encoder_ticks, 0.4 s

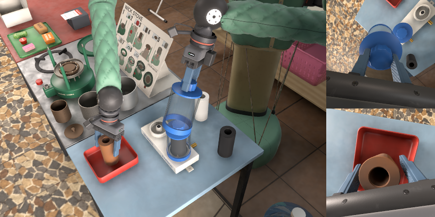R joints -58 135 30 87 -81 42 51, 919 -501 87, 33 -10 -94, -28 -96 0, 77. L joints 103 9 -81 79 -93 86 148, 858 -206 411, 31 -19 -93, -92 20 -34, 43. Torso joints 666. Base. Camera 1513 -63 1002, -66 -23 -72, -28 96 -5
1385,3589,2386,3040,1131,2531,2629,77,3226,2149,1122,2944,990,3029,3729,43,666,0,0,2048

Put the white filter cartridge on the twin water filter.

1472,3564,2378,3107,1129,2584,2644,82,3225,2149,1121,2946,989,3028,3730,31,667,0,0,2048
